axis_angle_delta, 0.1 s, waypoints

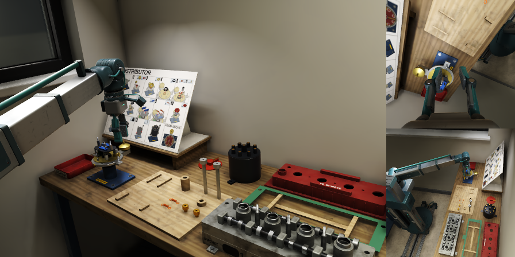R 275 -705 198, 0 0 -100, -46 89 0, 39. Base. Camera -609 -66 587, 62 -71 -34, -77 -63 -8

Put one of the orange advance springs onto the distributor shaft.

position: -9.1 1.6 -5.0; rotation: 0.00 0.01 -1.00 52.5; gripper: 3.6
base: -0.1 0.0 0.0
